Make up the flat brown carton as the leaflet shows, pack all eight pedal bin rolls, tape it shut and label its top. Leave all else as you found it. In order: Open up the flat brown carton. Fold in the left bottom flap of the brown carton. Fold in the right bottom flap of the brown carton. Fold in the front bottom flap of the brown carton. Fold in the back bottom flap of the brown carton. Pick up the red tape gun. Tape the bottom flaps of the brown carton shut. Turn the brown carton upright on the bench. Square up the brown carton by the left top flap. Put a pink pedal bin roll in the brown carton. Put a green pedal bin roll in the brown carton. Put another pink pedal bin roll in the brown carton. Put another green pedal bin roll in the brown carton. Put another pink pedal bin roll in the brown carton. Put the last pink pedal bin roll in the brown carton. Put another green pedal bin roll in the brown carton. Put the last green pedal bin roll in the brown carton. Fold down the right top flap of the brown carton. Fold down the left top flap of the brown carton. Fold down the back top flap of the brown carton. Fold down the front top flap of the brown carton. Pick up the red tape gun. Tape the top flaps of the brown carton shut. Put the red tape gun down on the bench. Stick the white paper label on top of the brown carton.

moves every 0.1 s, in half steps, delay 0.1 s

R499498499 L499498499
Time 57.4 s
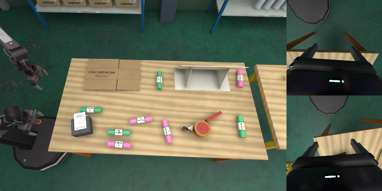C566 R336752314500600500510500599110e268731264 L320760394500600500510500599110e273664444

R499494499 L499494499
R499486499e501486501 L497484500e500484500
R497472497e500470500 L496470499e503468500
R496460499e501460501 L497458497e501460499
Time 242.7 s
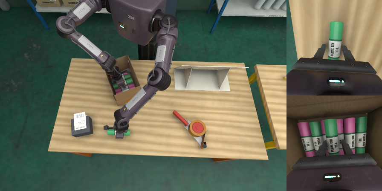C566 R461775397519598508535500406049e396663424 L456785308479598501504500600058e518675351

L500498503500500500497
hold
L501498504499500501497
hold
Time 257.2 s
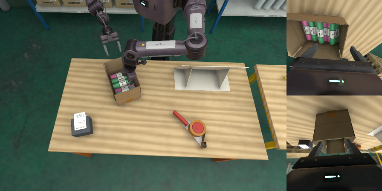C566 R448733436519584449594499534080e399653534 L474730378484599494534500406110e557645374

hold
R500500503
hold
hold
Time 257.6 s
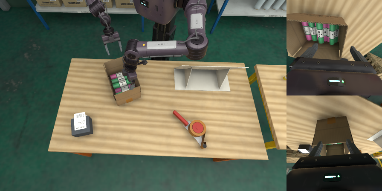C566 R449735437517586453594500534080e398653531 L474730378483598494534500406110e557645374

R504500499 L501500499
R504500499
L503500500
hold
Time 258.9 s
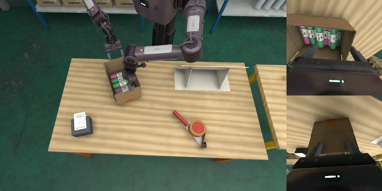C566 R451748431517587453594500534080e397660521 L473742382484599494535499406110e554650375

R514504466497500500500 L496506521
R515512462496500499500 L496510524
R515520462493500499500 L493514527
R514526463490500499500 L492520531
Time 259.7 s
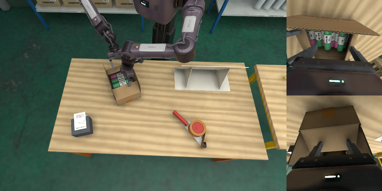C566 R456755418520582447594500535081e398667510 L469747393484598493535498406110e546654377

R503526494493502499500 L494544525
R500520497 L497546520
R500514500499500501500 L500546511
R500502503499500501460 L501544507
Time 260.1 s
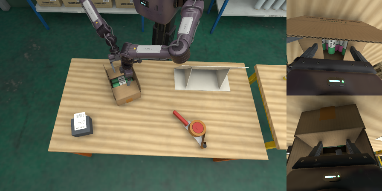C566 R457760417521579443594500535080e399670510 L467756398484598493535499406110e542659379

R496466516500500500460 L504534501
R489430531501498501460 L506522500
R489404542503488503500e487440552 L506512500
R487396541503478503460e493434547
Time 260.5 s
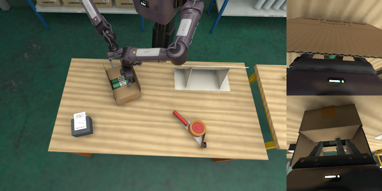C566 R455753420521579442594500535071e398666516 L466763399484598494535500406110e541663380

R473410507506470503460
R457432466506466503472
R447460431506466503500
R445486408504466501500
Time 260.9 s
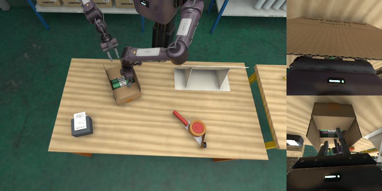C566 R448733421531581450584501554033e396655520 L466763399484598493535499406110e541663380

R445496400503466500500
R446496401501468501500e510490388
R447498403501468501500e521486377
R453504408500470500500e532482374
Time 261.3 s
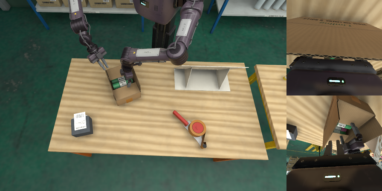C566 R436732400542582462567500574014e396653499 L466763399484599494535500406110e541663380

R484526425499476499500
R518544448499484501500
R538540481
R542520506499500501500
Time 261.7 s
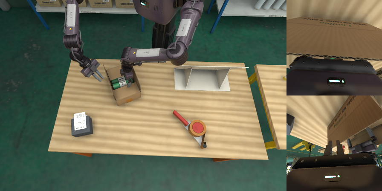C566 R432737383549582471551499586014e404653476 L466763399484599494535500406110e541663380

R542510517 L506502500500500500500
R542510520
R541518518
R541524518
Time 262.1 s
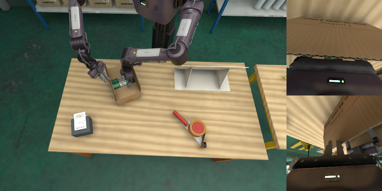C566 R440741385549582470551501586013e403656477 L466763399484598494535500406110e541663380

R541532518
R540536517
R533542515
R527542513 L506500500
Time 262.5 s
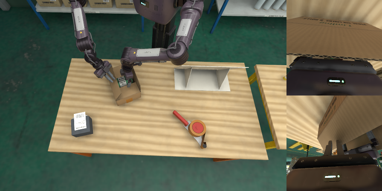C566 R448746388549582470551500586014e403660478 L466763399484598494535500406110e541663380

R516532510 L514470503
R506518506 L524434507500500500460e520464486
R501520504 L530406510e530450482
R504530504 L531390511500500503500e537444483
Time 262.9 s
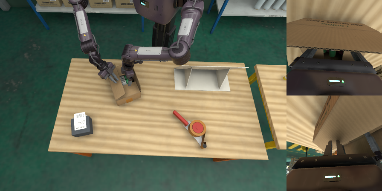C566 R452751389550581470551500586014e404663478 L469756400483598494535500406110e544659378

R501536504 L550400518499500504500
R497538503 L568422525497500506500
R496538501 L586460532497500506500
R493536501e510508487 L595498535497500506500
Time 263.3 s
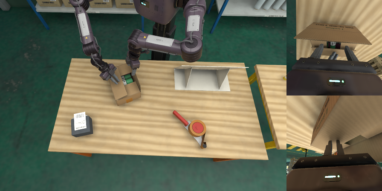C566 R454757389550581471551500586014e406666477 L480736404480598493535500406070e555649375

R493524501 L562540525497500506500
L516566507
L476546490e482522501
L450510482501500501500e469500500
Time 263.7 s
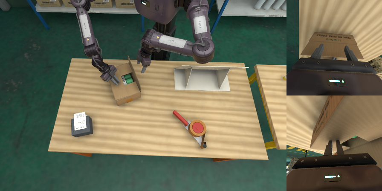C566 R454759389550581470551500586013e406666476 L493742409476597491535499406070e567654375

L442496479496500510500e477500500
L442502479492500520500e493508501
L443516480492500525500
L443526478490500530500
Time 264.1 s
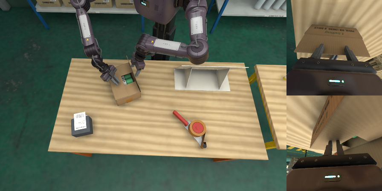C566 R454759389550581470551500586013e406666475 L481744405469594488534499406070e562655375

L448536479489500531500
L458544483489498528500
L472552486493498518500
L483556492497500508500e490526507
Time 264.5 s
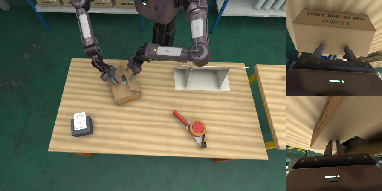C566 R454759389550581470551500586013e406666475 L470751401449584481535500406070e566663376

L493542496
L500520497
hold
hold
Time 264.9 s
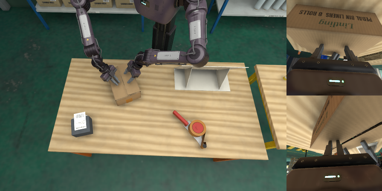C566 R454759389550581470551500586013e407666475 L468759400446582480535500406070e565666377

R490490501 L507468501
R486460500 L514430503499502499500
R483422497 L518402504493508496500e518446487
R484400499 L523388506484520490500e506432489
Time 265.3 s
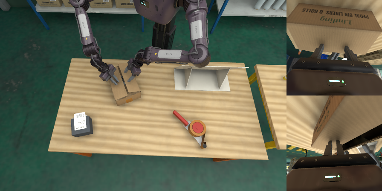C566 R452756389550582471551500586014e405664476 L469752400446582480534500406070e568664376

R490392501 L534400494470540476500e494426492
R494396500 L547422479457558466500e496424493
R497412500 L555440464455568461500e506428497
R500434500 L564452456456570456500e518436504
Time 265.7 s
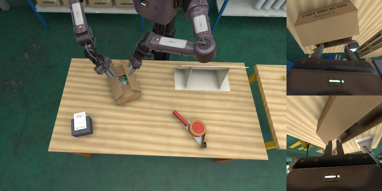C566 R449733388549582470551501586014e401654480 L476731398453585477504476403070e569648374

R501464499 L569464450459570456500e530444507
L573476449462570456500e535454510
L575484447466572455500
L573490449470574453500
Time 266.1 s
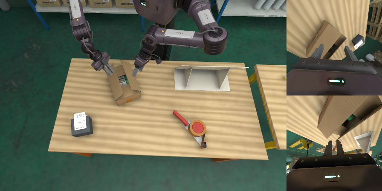C566 R449724388549582471551500586014e401650481 L490723387467590471445457429070e575635376

L573496449473574453500
L575498447474574452500
L575498447479574451500e528484511
L572500447483574449500e527486510
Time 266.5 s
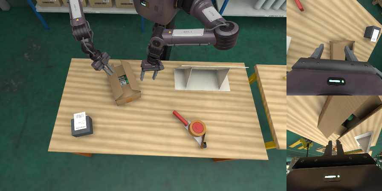C566 R449724388549582470551500586014e401650481 L507721375482592466405474481070e585632378

L572500447486574449500e524492510
L573500449489574449500e525492511
L573498449493574448500
L573500449497574446500
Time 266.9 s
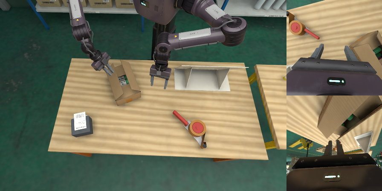C566 R449724388549582471551500586014e401649481 L523722362497592462408513538070e592629381

L571508449500574446500
L569518450501574445500
L565532455505572446500e490500496
L561544459510572445500e482504490
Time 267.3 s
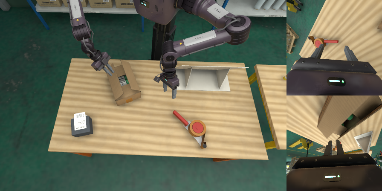C566 R449724388549582470551500586014e401649481 L539724350513590458455542579070e596630383

L552552464511572443500e474524483
L545562472517570443500e470544479
L540568474520568443500e465548479
L535570479522566443500e452546478
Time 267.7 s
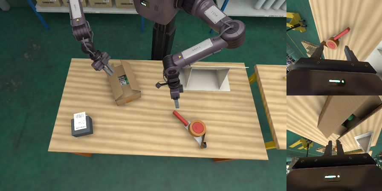C566 R449724388549582470551500586014e401649481 L551736341527586456521539590070e592634380

L531568483524562445500e450550482
L527560484522556452500
L517534491514534472500
hold
